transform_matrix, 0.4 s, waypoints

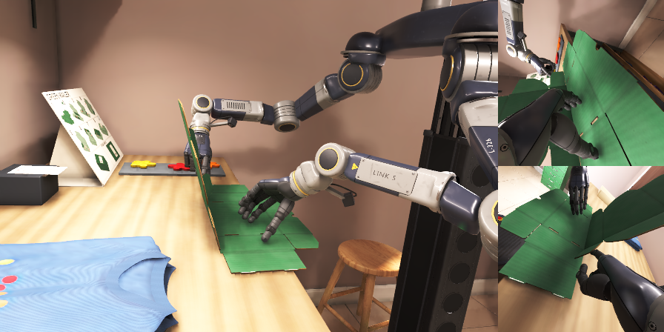R 521 -292 31, -1 -2 -100, 13 99 -2, 0, tips 33 78 94, 21 141 99, 5 40 64, -10 38 59, -22 37 54. L 423 47 18, 58 6 -81, -12 99 -1, 91, tips 15 7 124, 21 -99 125, 4 -100 125, -12 -101 122, -27 -99 105. Base. Camera 618 763 331, -22 -95 -23, -98 21 7
right matrix: -0.991 0.132 -0.005 0.521 0.132 0.991 -0.019 -0.292 0.003 -0.019 -1.000 0.031; gripper: 0.000; thumb: 0.033 0.078 0.094; index: 0.021 0.141 0.099; middle: 0.005 0.040 0.064; ring: -0.010 0.038 0.059; little: -0.022 0.037 0.054
left matrix: -0.805 -0.116 0.582 0.423 -0.101 0.993 0.059 0.047 -0.585 -0.011 -0.811 0.018; gripper: 0.091; thumb: 0.015 0.007 0.124; index: 0.021 -0.099 0.125; middle: 0.004 -0.100 0.125; ring: -0.012 -0.101 0.122; little: -0.027 -0.099 0.105
base: 0.000 0.000 0.000

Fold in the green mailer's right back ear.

right matrix: -0.942 0.331 -0.064 0.494 0.337 0.926 -0.173 -0.244 0.002 -0.184 -0.983 0.056; gripper: 0.002; index: 0.031 0.150 0.088; little: -0.022 0.037 0.055
left matrix: -0.817 -0.114 0.566 0.421 -0.077 0.993 0.088 0.048 -0.572 0.028 -0.820 0.009; gripper: 0.092; index: 0.030 -0.100 0.125; middle: 0.004 -0.101 0.125; little: -0.028 -0.100 0.104
